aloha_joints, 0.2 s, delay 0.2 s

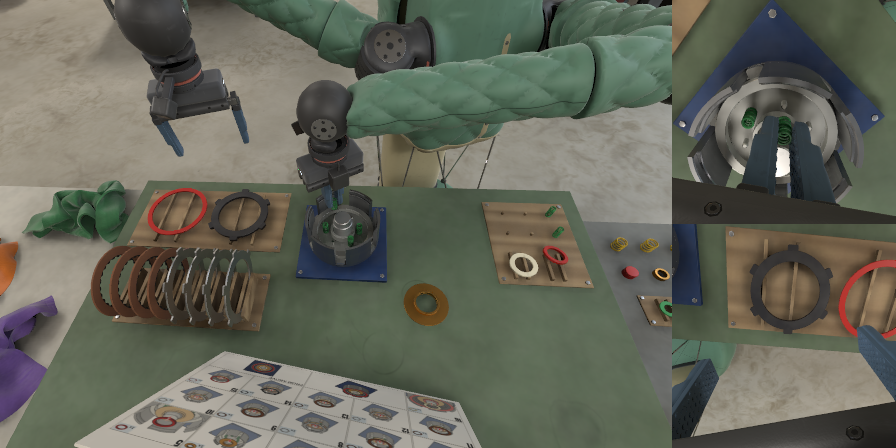R joints 53 130 -40 125 120 -93 5, 326 -666 231, 0 0 -100, 0 -100 0, 110. L joints 113 -19 -91 89 -68 82 -61, 422 -466 112, 0 0 -100, -20 98 0, 11. Torso joints 476. Camera 839 -536 629, -56 10 -82, 24 97 -5
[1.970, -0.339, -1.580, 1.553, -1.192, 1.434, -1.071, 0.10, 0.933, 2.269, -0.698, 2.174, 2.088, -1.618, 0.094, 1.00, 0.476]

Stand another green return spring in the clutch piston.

[1.937, -0.347, -1.621, 1.570, -1.225, 1.397, -1.057, 0.00, 0.934, 2.270, -0.698, 2.174, 2.088, -1.618, 0.094, 1.00, 0.476]
